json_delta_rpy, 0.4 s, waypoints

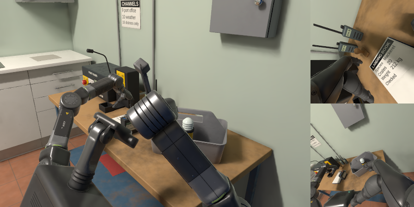R 362 -121 391, 8 86 -50, 99 -12 -5, 96, tips 15 -12 123, 21 106 124, 4 106 125, -13 107 122, -28 104 102. L 703 580 81, -11 45 -89, -98 11 18, 96, tips 15 12 123, 24 -105 124, 6 -106 125, -10 -40 66, -21 -40 60. Camera -3 -591 667, 59 71 -39, 77 -64 1

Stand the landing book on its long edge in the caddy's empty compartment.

{"right": {"position": {"x": -0.5, "y": 0.6, "z": 0.2}}, "left": {"position": {"x": 5.5, "y": 2.5, "z": -23.9}, "rotation": {"roll": 1.1, "pitch": 0.8, "yaw": -0.9}, "thumb": {"thumb_x": 0.0, "thumb_y": -0.3, "thumb_z": 0.1}, "index": {"index_x": -0.6, "index_y": -0.2, "index_z": -0.1}, "middle": {"middle_x": 0.1, "middle_y": 0.0, "middle_z": 0.0}, "ring": {"ring_x": -0.2, "ring_y": -0.1, "ring_z": 0.2}, "little": {"little_x": 0.2, "little_y": 0.0, "little_z": 0.0}}}
